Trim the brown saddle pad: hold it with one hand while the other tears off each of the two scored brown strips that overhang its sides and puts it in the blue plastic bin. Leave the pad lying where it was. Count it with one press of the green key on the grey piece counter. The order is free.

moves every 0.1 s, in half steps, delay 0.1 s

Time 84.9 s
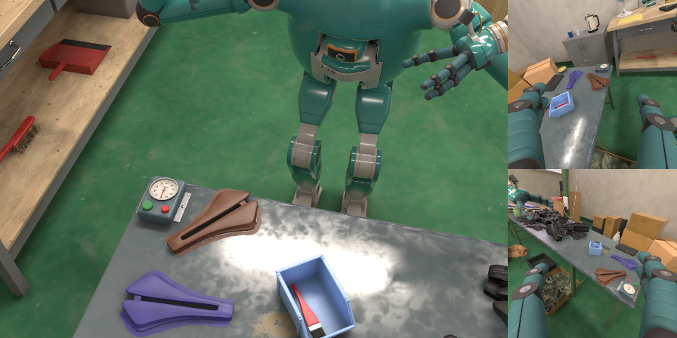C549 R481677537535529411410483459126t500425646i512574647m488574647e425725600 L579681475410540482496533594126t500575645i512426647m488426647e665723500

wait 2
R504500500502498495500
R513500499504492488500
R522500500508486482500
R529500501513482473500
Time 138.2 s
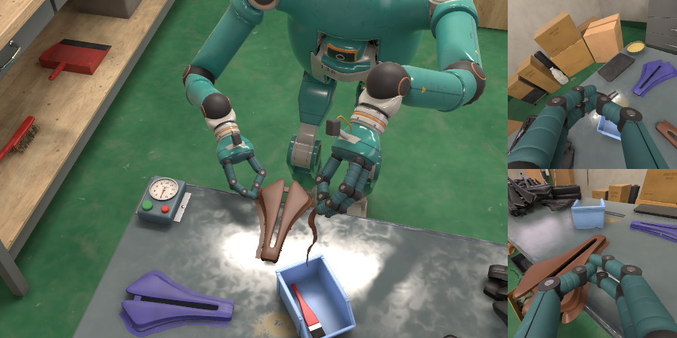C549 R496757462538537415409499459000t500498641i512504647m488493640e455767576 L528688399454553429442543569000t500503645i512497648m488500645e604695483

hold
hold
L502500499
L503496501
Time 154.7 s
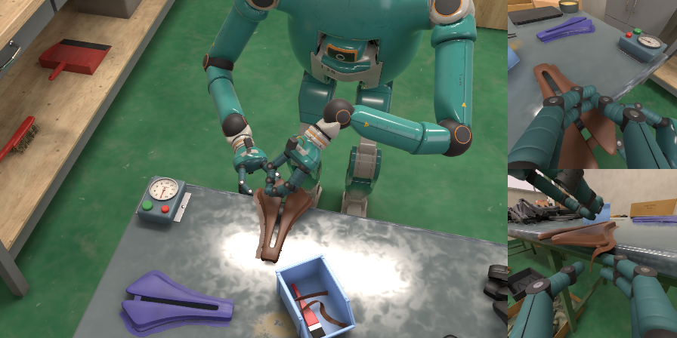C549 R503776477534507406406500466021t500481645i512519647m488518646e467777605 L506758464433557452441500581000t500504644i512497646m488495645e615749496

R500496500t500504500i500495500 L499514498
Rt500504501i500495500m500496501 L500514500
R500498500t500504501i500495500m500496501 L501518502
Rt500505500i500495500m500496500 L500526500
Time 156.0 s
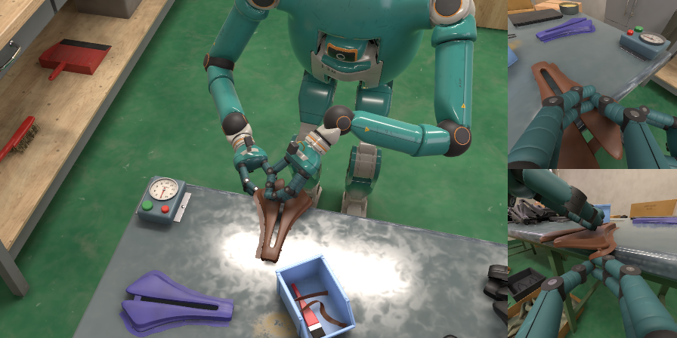C549 R503775478533507406406499466000t500496646i512504648m488503646e468777606 L506761464432554450442501581000t500505644i512497646m488496643e616752499

Ri500473484
Rt500530479
Ri500474485
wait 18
R491498510500498511500
R482494520499498524500
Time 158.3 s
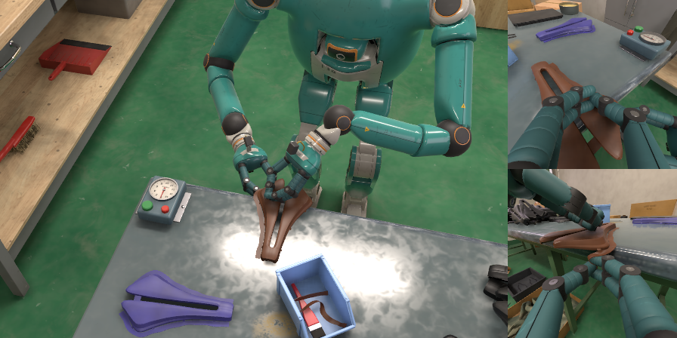C549 R503775478534507406406499466000t500497645i512504647m488503646e467776606 L506761464432554450442501581000t500505644i512497646m488496643e616752499

R479486517499496530500
R479478506498496533500
R480472498498496533500
R483466490498494533500
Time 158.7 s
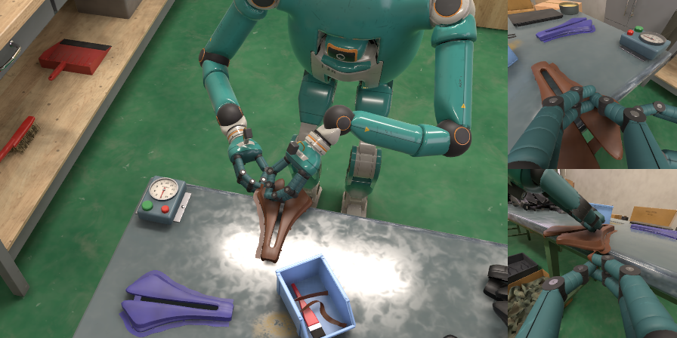C549 R499772481533514407410477464000t500497645i512503647m488503646e462774607 L506761464432554450442501581000t500505644i512497646m488496643e616752499

R487462479498492533500
R488460470501492534500
R488458464501494534500
R487454458500494532500
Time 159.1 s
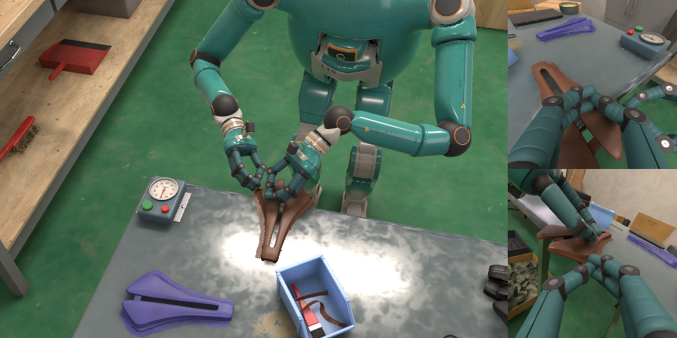C549 R496764477533523409421455459000t500497645i512502647m488503646e455770597 L506761464432554450442501581000t500505644i512497646m488496643e616752499

R485442448499492530500e452456420
R484426435494492528500e453446411
R492446438499492524500 Li500501500
R495448446495494519500
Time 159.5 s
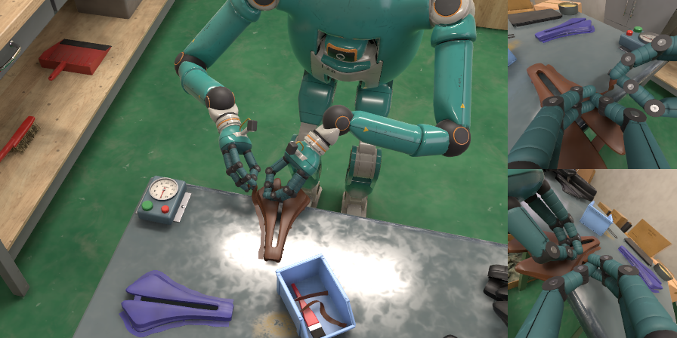C549 R494753465532530410436438456000t500498645i512501647m488503646e446760580 L505761464432554451442501581000t500505644i512497646m488497643e616752499

R496452458496496510500
R498452468
R500450478t500529480
R501450482
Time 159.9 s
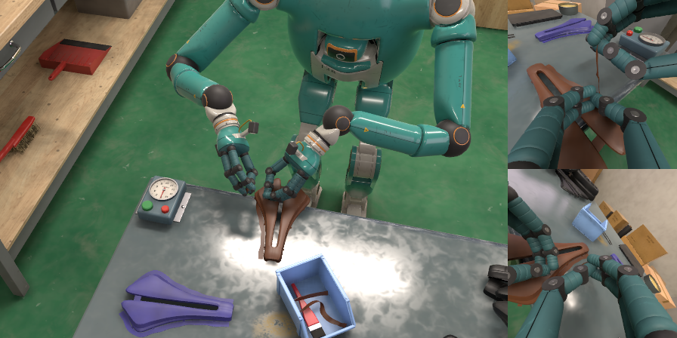C549 R494741457532530410441432456000t500497645i512501647m488503646e444755571 L505761464432554451442501581000t500505644i512497646m488497643e616752499

R505498485
R507514484
R504514490
hold
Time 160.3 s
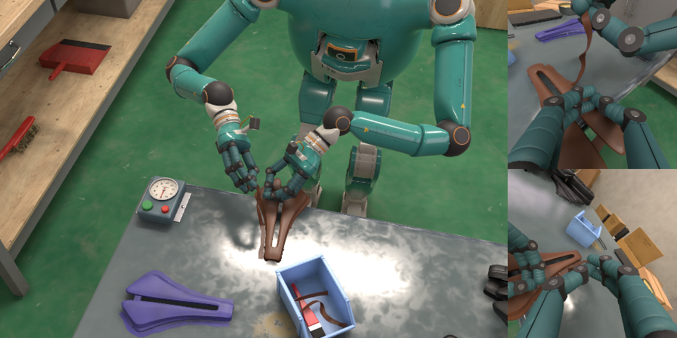C549 R495741455532530410441432456000t500497645i512501647m488503646e446755568 L505761464432554451442501581000t500505644i512497646m488497643e616752499

hold
hold
hold
hold
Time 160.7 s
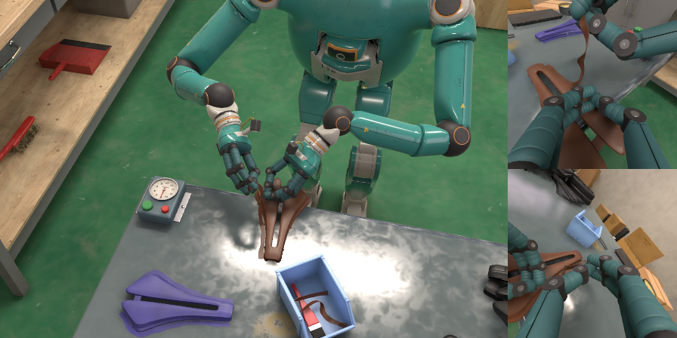C549 R495741455532530410441432456000t500497645i512501647m488502646e446755568 L505761464432554451442501581000t500505644i512497646m488497643e616752499

R498504494
hold
hold
hold
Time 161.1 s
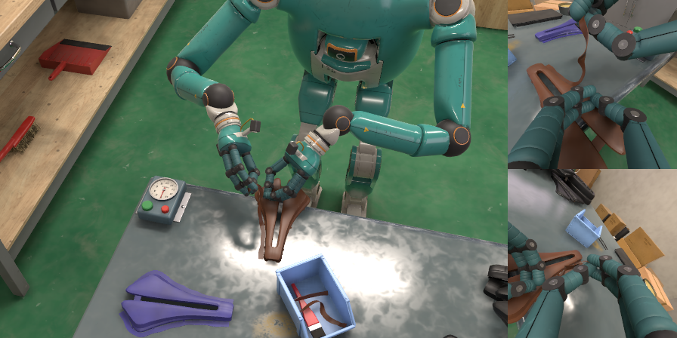C549 R495742454532530410441433456000t500497645i512501647m488502646e446755568 L505761464432554451442501581000t500505644i512497646m488497643e616752499

hold
hold
R498500494500498500500 L505530502
R499498492 L505514502e500494494
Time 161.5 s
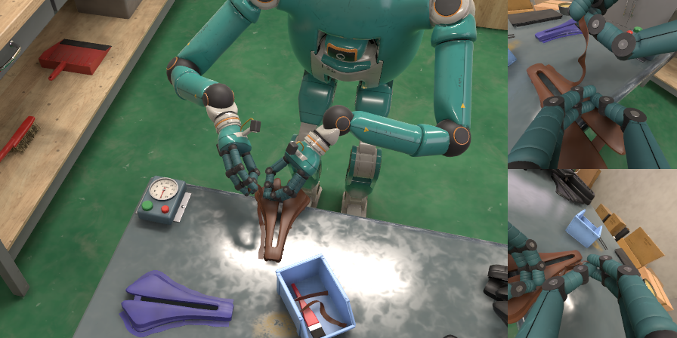C549 R495741454533530411441433455000t500497645i512501647m488502646e446754568 L505761464432555451442501581000t500505644i512497646m488497644e616752499

R499496492500498500500 L505498502e500488489
R501494493500496500500 L505484496e498484490
R501494493 L502482467500496500500e495482489
R499494492500498500500 L500492437500492500500e493480488
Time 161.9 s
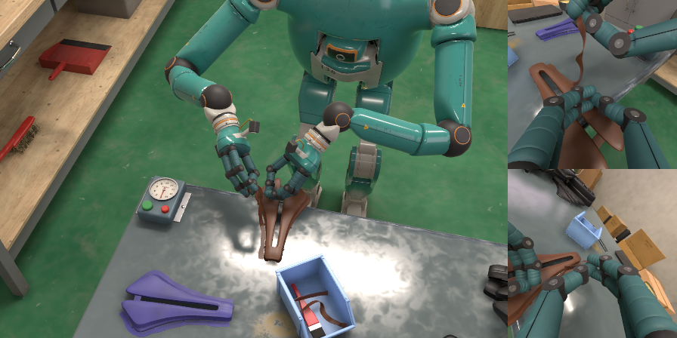C549 R495740452535530411442432454000t500497645i512501647m488502646e445753566 L506759461434557451441500580000t500505644i512497646m488496645e615749496

R499496492500498500500 L501498424500492500500e490480487
R500494494500496500500 L501500428500492500500e489482489
R502496495 L502516456
R501496493500498500500 L499532487
